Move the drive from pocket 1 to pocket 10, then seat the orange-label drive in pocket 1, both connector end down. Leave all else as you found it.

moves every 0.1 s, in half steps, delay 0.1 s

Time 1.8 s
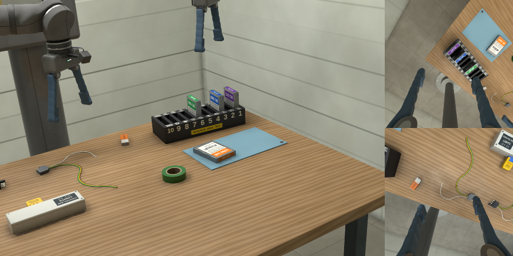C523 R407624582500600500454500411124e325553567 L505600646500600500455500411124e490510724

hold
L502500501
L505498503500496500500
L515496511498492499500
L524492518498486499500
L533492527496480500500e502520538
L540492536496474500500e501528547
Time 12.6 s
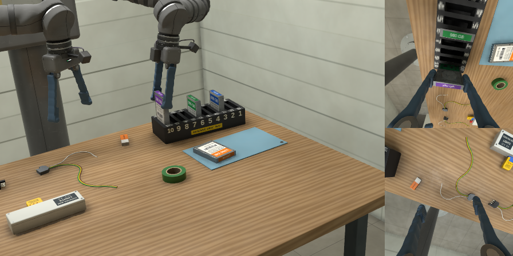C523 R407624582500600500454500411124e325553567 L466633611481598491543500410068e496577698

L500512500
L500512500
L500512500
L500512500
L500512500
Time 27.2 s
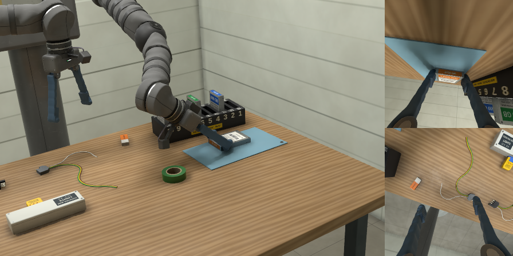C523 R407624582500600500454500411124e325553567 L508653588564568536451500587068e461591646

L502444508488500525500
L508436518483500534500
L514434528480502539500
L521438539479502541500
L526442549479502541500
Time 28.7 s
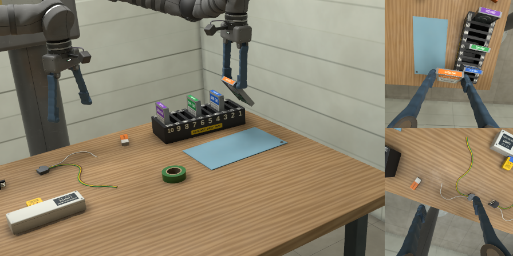C523 R407624582500600500454500411124e325553567 L522619616487599494455499589068e495575693

L518464558479502541500
L512476557479502541500
L505488558479502541500
L497498555479502541500
L489512556480500539500
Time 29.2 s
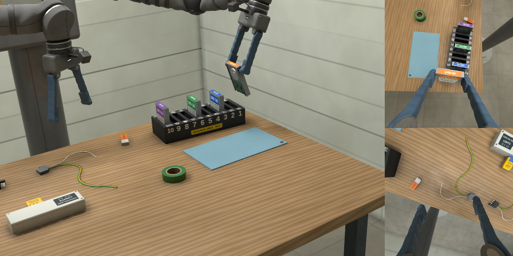C523 R407624582500600500454500411124e325553567 L524614628457588480457499590068e498573703

L484524553481500538500
L485536544485500531500
L485544531490502522500
L490540517493502512500
L494532506
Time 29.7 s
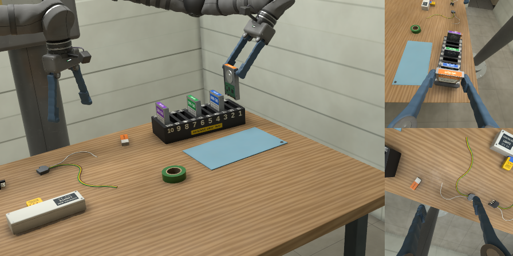C523 R407624582500600500454500411124e325553567 L521621637440575472457500590068e497577710

L499522502
L500514500
hold
hold
hold
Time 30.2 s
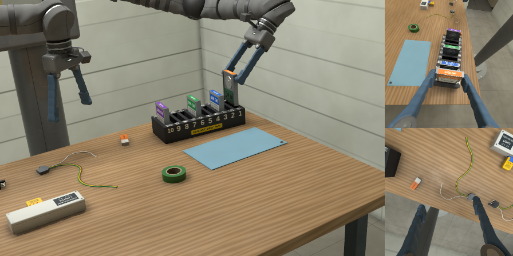C523 R407624582500600500454500411124e325553567 L521625637440574471457500590068e496579709

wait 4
L502500501
L502502501502500501500
L503504502
L502506501
L502506501
L500506500
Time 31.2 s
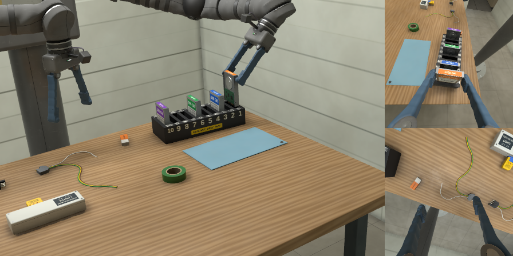C523 R407624582500600500454500411124e325553567 L521626637439574472457499590068e496579708

L500508500
L500510500
L500512500
L500512500
L500512500
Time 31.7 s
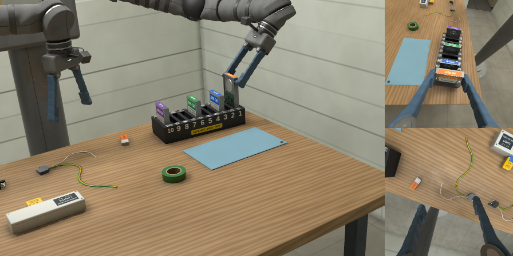C523 R407624582500600500454500411124e325553567 L521628637439574472458499591068e496580708

L500512500
L500512500
L500512500
L500512500
L500512500
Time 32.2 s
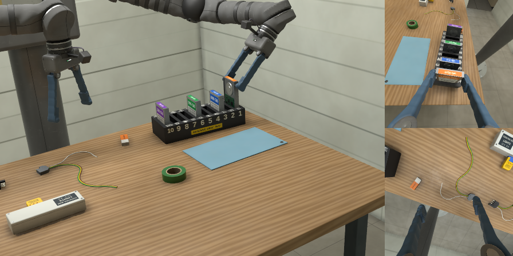C523 R407624582500600500454500411124e325553567 L521631637439574472457499590068e495581707

L499512502
L499512502
L500512500
L500512500
L500512500
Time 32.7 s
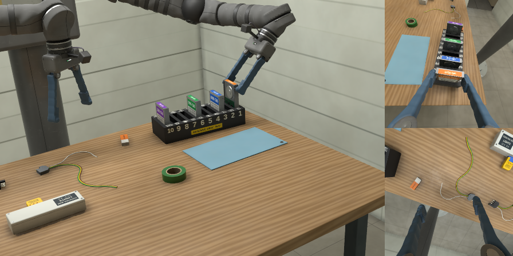C523 R407624582500600500454500411124e325553567 L521633637439574472458499591068e495583707

L502512501
L502512501
L500512500
L500512500
L500512500
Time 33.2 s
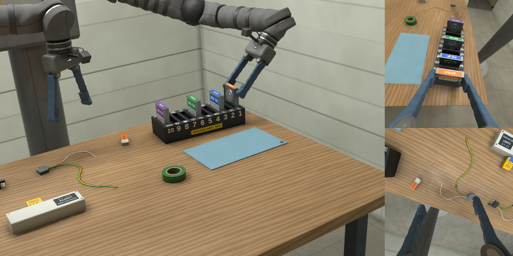C523 R407624582500600500454500411124e325553567 L521636637439574472457499590068e494584706

L500514500
L500514500
L500510500
L500506500
hold
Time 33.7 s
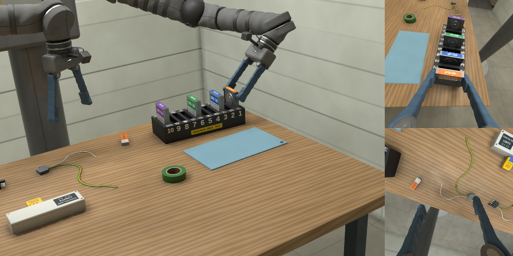C523 R406624582500600500454500411124e325553567 L521639637439574472457500591068e494585706

hold
L500500500500500500500
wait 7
L500500500500500500519
hold
hold
hold
hold
hold
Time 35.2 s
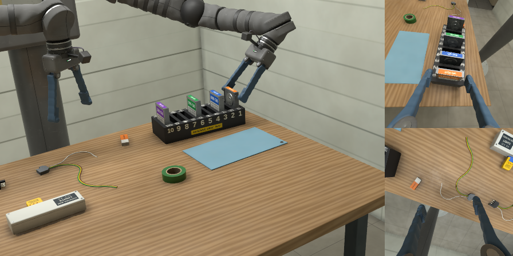C523 R407624582500600500454500411124e325553567 L521639637439574472457500591087e494585706

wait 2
L503486502
L509466505
L517432507
L522410510
L522412510
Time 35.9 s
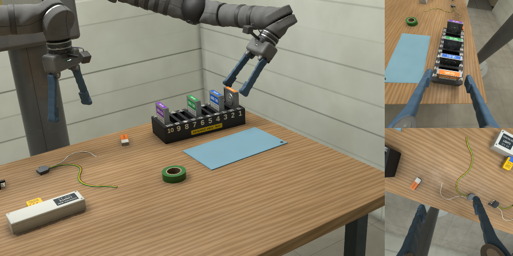C523 R407624582500600500454500411124e325553567 L523630638439574472457500590087e496580706

L517432510
L510460506
hold
hold
hold
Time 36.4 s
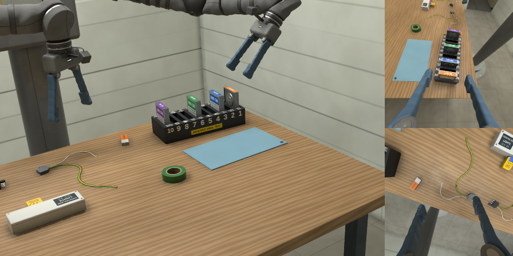C523 R407624582500600500454500411124e325553567 L526620639439574472457500590087e497575706

hold
hold
hold
hold
hold
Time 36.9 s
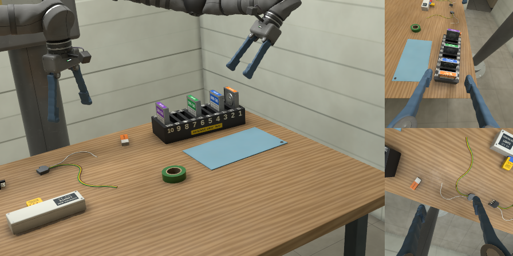C523 R407624582500600500454500411124e325553567 L525620639439574472457500590087e497575706

hold
hold
hold
hold
hold
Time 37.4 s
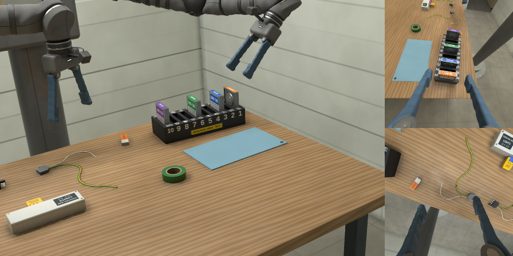C523 R407624582500600500454500411124e325553567 L525620639439574472457500591087e497575706

done
